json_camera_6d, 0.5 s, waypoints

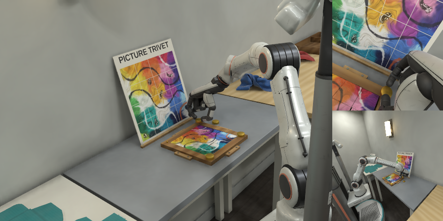R 144 44 1582, -9 97 22, -74 -22 64, 12, tips 24 42 155, 25 86 157, 9 64 89, -14 61 79, -31 59 72. Base. Camera 1528, -8 -91 -40
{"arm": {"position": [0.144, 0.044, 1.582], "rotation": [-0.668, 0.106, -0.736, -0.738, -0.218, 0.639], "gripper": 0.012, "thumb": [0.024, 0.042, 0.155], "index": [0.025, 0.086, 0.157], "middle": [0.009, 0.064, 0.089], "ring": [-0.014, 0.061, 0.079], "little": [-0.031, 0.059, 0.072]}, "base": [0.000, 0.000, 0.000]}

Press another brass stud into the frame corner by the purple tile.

{"arm": {"position": [0.145, 0.051, 1.583], "rotation": [-0.669, 0.106, -0.736, -0.738, -0.217, 0.639], "gripper": 0.000, "thumb": [0.026, 0.059, 0.148], "index": [0.028, 0.072, 0.150], "middle": [0.009, 0.064, 0.090], "ring": [-0.014, 0.060, 0.081], "little": [-0.030, 0.059, 0.073]}, "base": [0.000, 0.000, 0.000]}
